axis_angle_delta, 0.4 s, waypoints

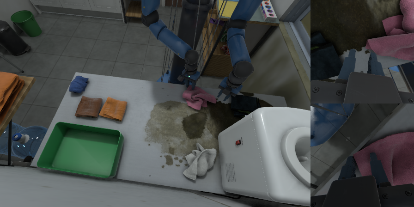R 266 46 768, 13 21 -97, 50 83 25, 32. L 359 218 836, 3 4 -100, -53 -85 -5, 28. Base. Camera 824 -121 1540, -45 -5 -89, -15 99 2

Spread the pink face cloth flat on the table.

right position: 0.2 0.3 -0.4; rotation: 0.81 -0.04 -0.58 0.1; gripper: 0.0
left position: 0.0 0.0 0.0
base: 0.0 0.0 0.0
